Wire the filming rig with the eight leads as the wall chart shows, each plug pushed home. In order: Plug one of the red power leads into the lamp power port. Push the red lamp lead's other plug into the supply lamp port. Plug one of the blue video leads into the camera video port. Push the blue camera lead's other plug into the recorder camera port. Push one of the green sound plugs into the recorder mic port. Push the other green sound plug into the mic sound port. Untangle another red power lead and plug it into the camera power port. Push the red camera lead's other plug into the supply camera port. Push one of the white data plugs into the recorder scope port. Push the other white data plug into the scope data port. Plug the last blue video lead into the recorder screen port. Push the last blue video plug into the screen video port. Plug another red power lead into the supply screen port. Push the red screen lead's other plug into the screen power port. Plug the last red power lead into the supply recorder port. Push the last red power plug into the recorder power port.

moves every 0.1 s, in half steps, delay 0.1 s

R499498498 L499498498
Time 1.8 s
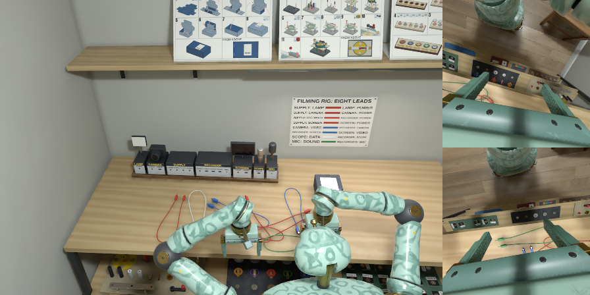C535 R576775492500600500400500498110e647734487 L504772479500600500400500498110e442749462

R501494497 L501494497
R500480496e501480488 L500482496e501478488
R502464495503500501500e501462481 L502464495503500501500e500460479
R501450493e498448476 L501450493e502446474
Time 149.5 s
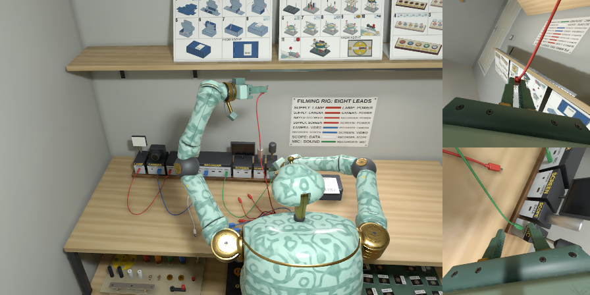C535 R547791615464573558448432552050e627733546 L529651563587518546450531581011e457707527

hold
hold
hold
hold
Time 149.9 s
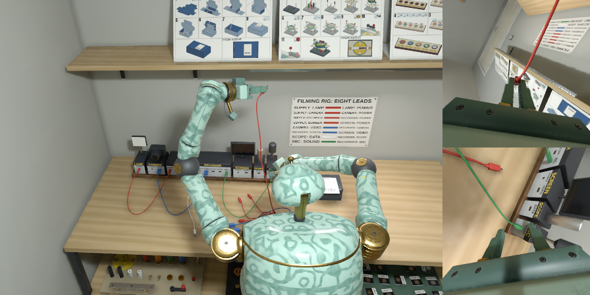C535 R547791615464573558448432552050e627733546 L529651563587518546450531581011e457707527

hold
hold
R490496494492502506500 L496486502505498497500
R479492486485504515500 L495470507510494493500
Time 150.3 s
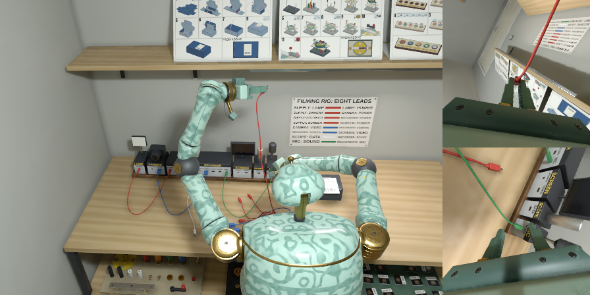C535 R547791615464573558448432552050e627733546 L529651563587518546450531581011e457707527

R462486471473504530500e501506502 L491444514517490489500
R449478459464506542500e507512501 L489424517525488482500
R448464450459506551500e518516499 L485414519528488480500
R456456447460506553500e530522497 L484416520528488480500
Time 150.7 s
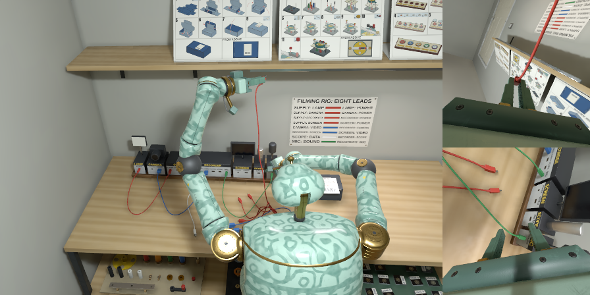C535 R539788609451574546463435566050e627734547 L527640566585506552448526582011e460705527

R472446440459506554500e550526491 L485418519528488480500
R488434431458506552500e563528487 L489424517526490481500
R517422425456504544500e575520478 L490438512521492484500
R538412418454500536500e579508469 L490450507517494489500
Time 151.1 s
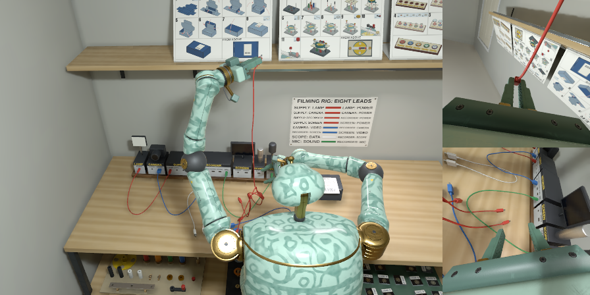C535 R533777597427562528489449585050e636738545 L524624571580485558445517582011e465701526

R553410417452496526500 L493464504511494492500
R558414417453492518500 L496474502508496494500
R548426420455492513500 L496482502507498496500
R530442429458492511500 L497484504507498496500
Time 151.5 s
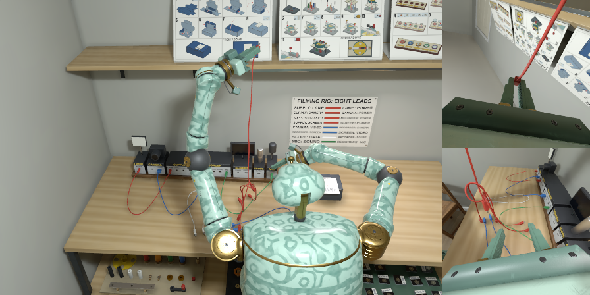C535 R544759581415552508496479598050e652738538 L523616572577475559443513581011e468699526

R505468450472494506500 L496488502
R488492473486496503500 L497494499
R484502488494498501500
hold
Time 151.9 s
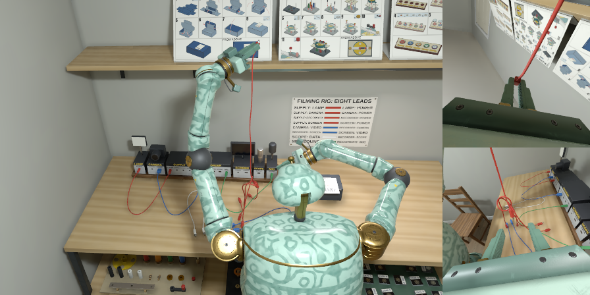C535 R546752570413548494493499600050e655737536 L522613573576472559442511581011e469698526

hold
hold
hold
hold
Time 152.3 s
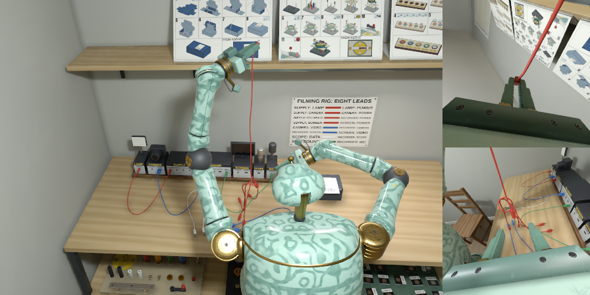C535 R545752570412548494493500600050e655737536 L522613573576472559442511581011e469698526

hold
hold
hold
hold
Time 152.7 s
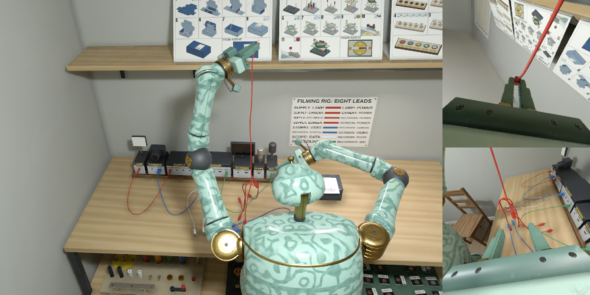C535 R545752570412548494493500600050e655738536 L522614573576472559442511581011e469698526

hold
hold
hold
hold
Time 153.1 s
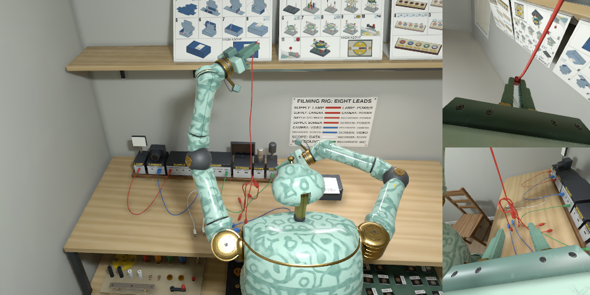C535 R545752570412548494493500600050e655738536 L522614573576472559442511581011e469698526

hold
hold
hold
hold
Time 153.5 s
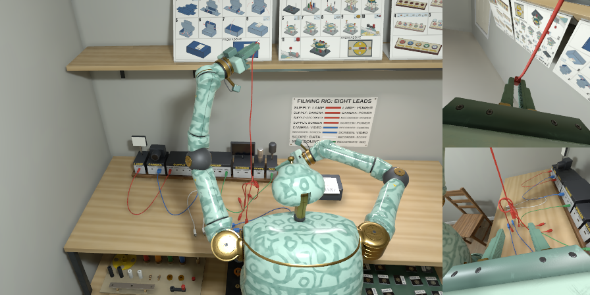C535 R545752570412548494493500600050e655737536 L522614573576472559442511581011e469698526

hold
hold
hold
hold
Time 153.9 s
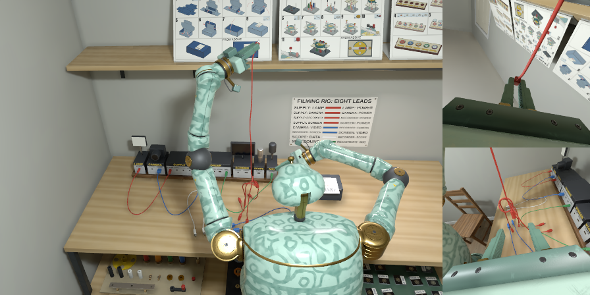C535 R545752570412548494493500600050e655737536 L522614573576472559442511581011e469698526

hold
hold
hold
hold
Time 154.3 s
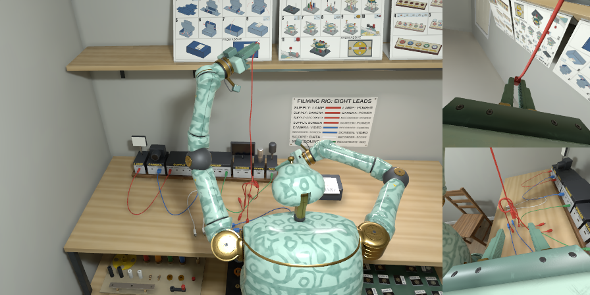C535 R545752570412548494493500600050e655737536 L522614573576472559442511581011e469698526

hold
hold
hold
R497496495508496498472
R493492490520490496500
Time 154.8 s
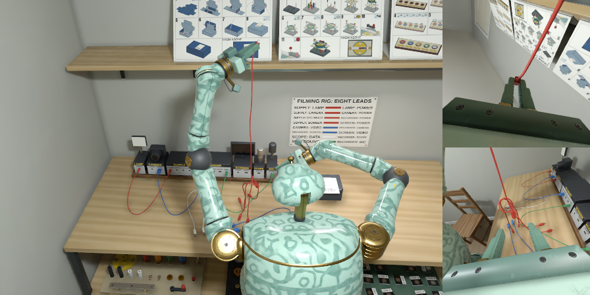C535 R545752570413548494493500600050e655737536 L522614573576472559442511581011e469698526

R486482482537480494500
R483474477553472492500
R481472476559468491500
R481474476561466490500
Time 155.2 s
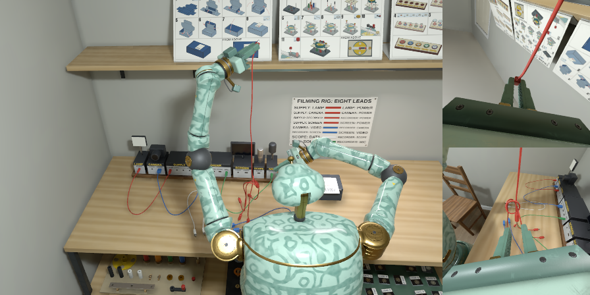C535 R542748566416554496477471593022e653735537 L522614573576472559442511581011e469698526

R479478477561464490500
R480480479560462488500
R481482481557462488500
R481484481557462488500e478478505
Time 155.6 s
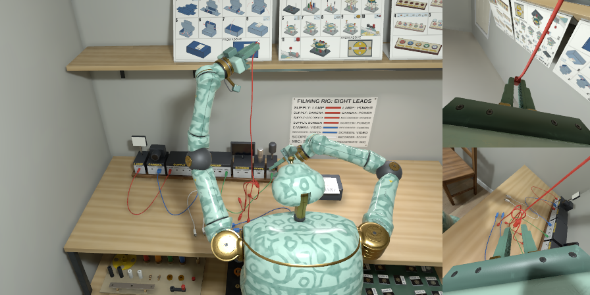C535 R538744562421561500452438562022e648731538 L522614573576472559442511581011e469698526

R482488483555460489500
R483488484554458487500
R482490487553456485500
R482494487552458486500
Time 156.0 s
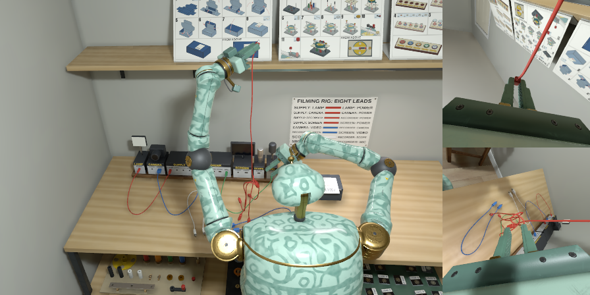C535 R534742558427568504434427516022e643728540 L522614573576472559442511581011e469698526

R483498489552456486500
R485500492551454484500
R485502492550454482500
R486504494548454483500
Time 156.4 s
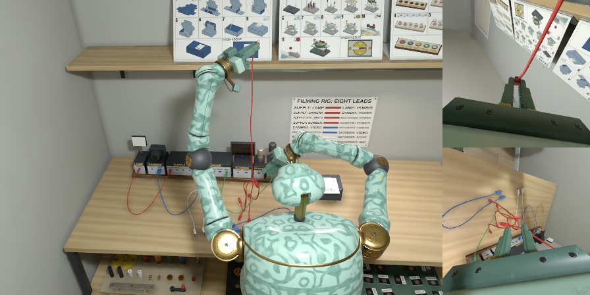C535 R531741556432573508429438466022e636726542 L522614573576472559442511581011e469698526

R486506494548452483500
R486510496547450482500
R486512499544450481500
R487514500543450479500
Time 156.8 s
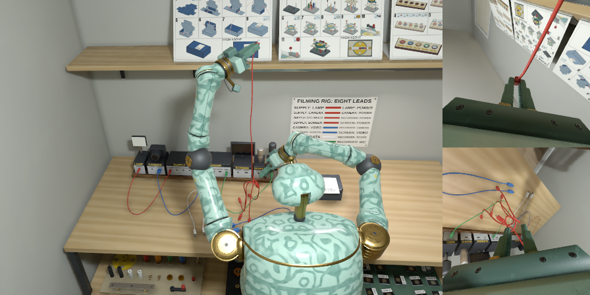C535 R528743556439578512443466426022e630727544 L522614573576472559442511581011e469698526

R488514499538454482500
R491512500533460485500
R494508501524472489500
R496504500515484494500
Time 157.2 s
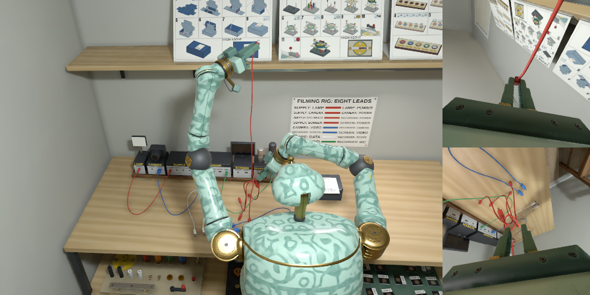C535 R525746556444582515467495406022e624728546 L522614573576472559442511581011e469698526

R497502499508492498500
hold
hold
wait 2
R497502499500500500496
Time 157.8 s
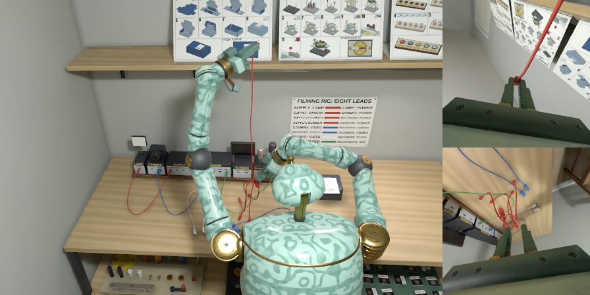C535 R525747556445582516472500404022e623729546 L522614573576472559442511581011e469698526

R495508498
R489518501
R483526502500502500500
R481530503
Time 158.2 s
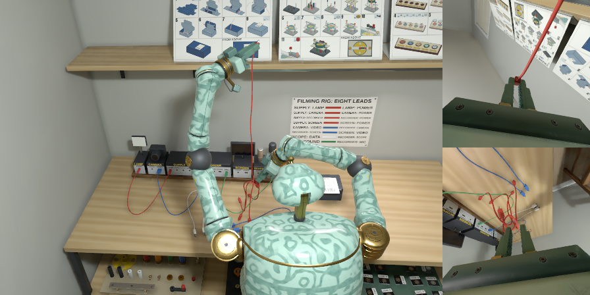C535 R524749556445582516472500404018e622730547 L522614573576472559442511581011e469698526

R481528503
R483526502
R486522503
R490514503
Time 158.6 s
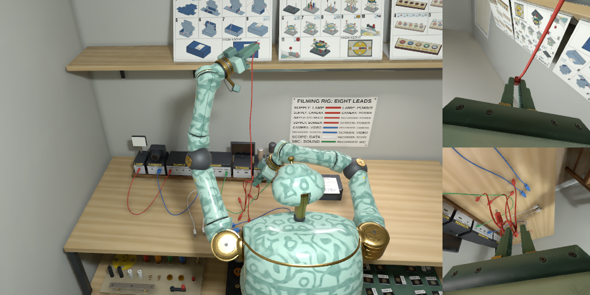C535 R519755557445582516471500404018e619734548 L522614573576472559442511581011e469698526

R496508500
R497504499
R499500498
hold
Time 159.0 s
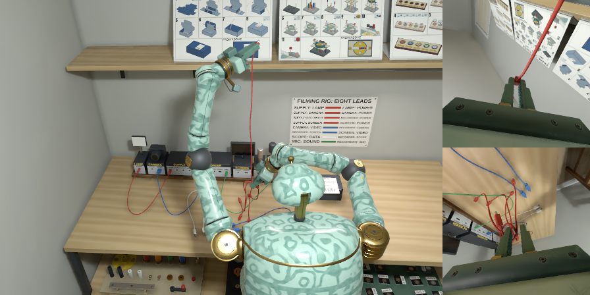C535 R518758558445582516471500404018e618735548 L522614573576472559442511581011e469698526

hold
hold
hold
hold
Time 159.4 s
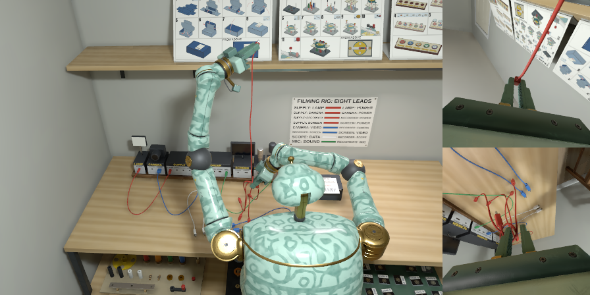C535 R518757558445582516471500404018e617735548 L522614573576472559442511581011e469698526

R497502499
R496506500500500500497
hold
hold
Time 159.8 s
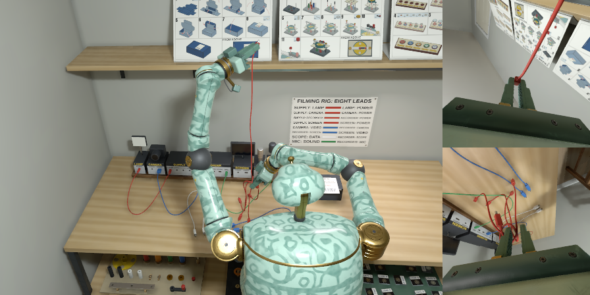C535 R517758558445582516471500404018e617736548 L522614573576472559442511581011e469698526

R499498498
hold
R499498498500500500497
hold
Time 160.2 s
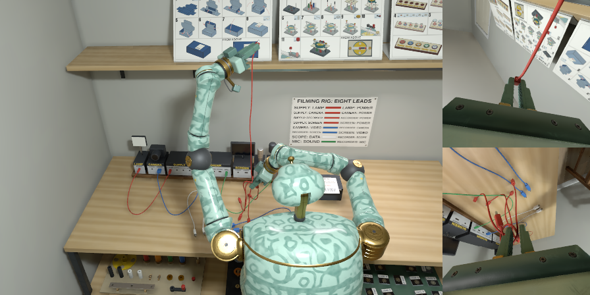C535 R517758558445582516471500404015e617736548 L522614573576472559442511581011e469698526

R502498499500500500497
hold
R501500497500500500497
R499500498
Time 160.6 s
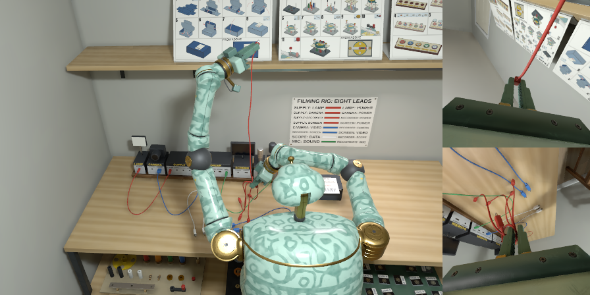C535 R517758558445582516471500404008e617736548 L522614573576472559442511581011e469698526

hold
hold
hold
R501498497500500500507
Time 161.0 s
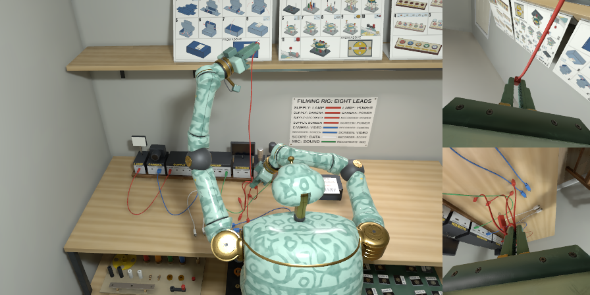C535 R517758558445582516471499404004e617736548 L522614573576472559442511581011e469698526

hold
hold
hold
hold
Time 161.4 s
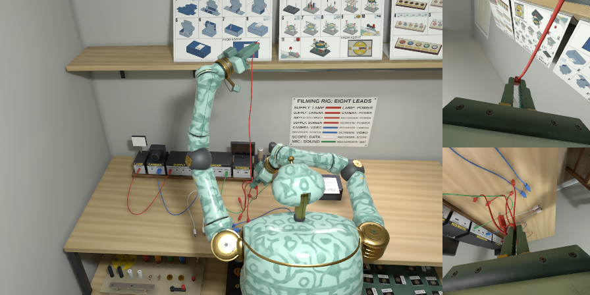C535 R517758558445582516471499404004e617736548 L522614573576472559442511581011e469698526

R498498501501500506500
R499498503503500514500
R497496504503498528500
R497494506505498538500
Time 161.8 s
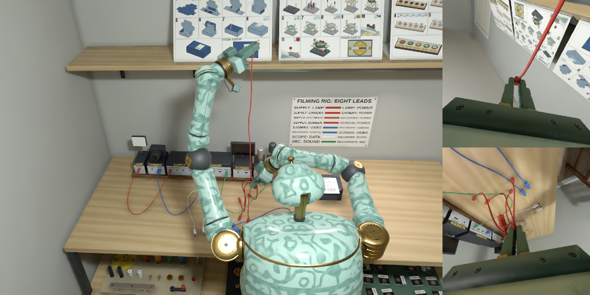C535 R517758558441579517471499404004e618738549 L522614573576472559442511581011e469698526

R496494509505498543500
R496492509504498546500
R495492507504498546500
R495492507504498546500
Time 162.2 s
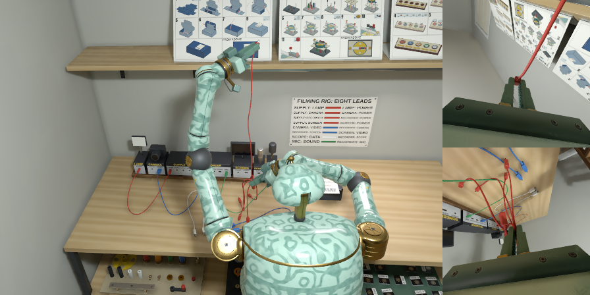C535 R516757560421558518474494404004e627754548 L522614573576472559442511581011e469698526

R495492507506498545500
R495492507505498547500
R494492506505498547500e501604463
R497492506504498546500
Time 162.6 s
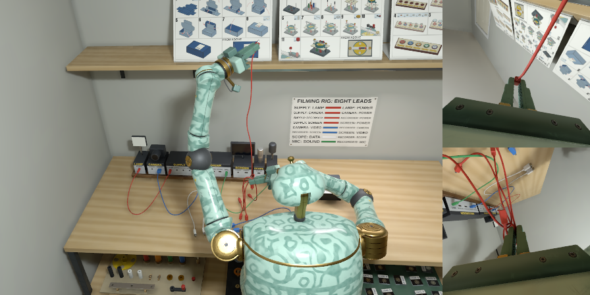C535 R516755563406529518478489403004e631774544 L522614573576472559442511581011e469698526

R496492505504498541507
R496492505503500535500
R497494504501500527500
R499496503501500518507
